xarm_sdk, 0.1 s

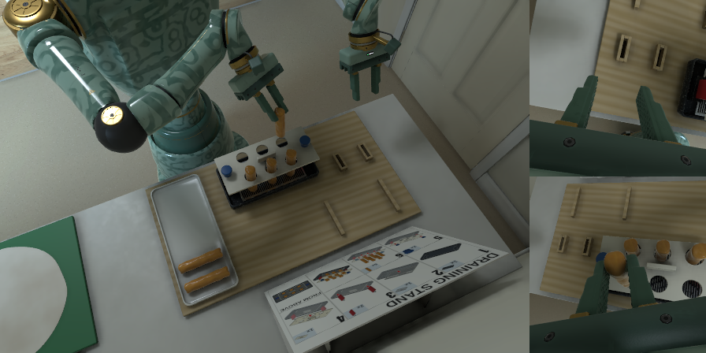R 483 45 235, 67 6 -74, 1 -100 -8, 21. L 562 278 180, 42 -15 -89, -33 -94 0, 44. Base. Camera 843 -305 912, -34 28 -89, 68 73 -3
right.set_servo_cartesian([482.7, 44.8, 235.1, -174.1, -42.0, -3.6])
right.set_gripper_position(163)
left.set_servo_cartesian([562.5, 278.0, 180.3, 179.7, -26.6, -19.2])
left.set_gripper_position(343)
base.move(0.0, 0.0, 0.0)

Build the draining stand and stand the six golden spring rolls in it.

right.set_servo_cartesian([481.7, 52.3, 215.3, -178.9, -44.5, 3.9])
right.set_gripper_position(156)
left.set_servo_cartesian([562.5, 277.4, 180.7, 179.7, -26.7, -19.3])
base.move(0.0, -0.1, 0.0)
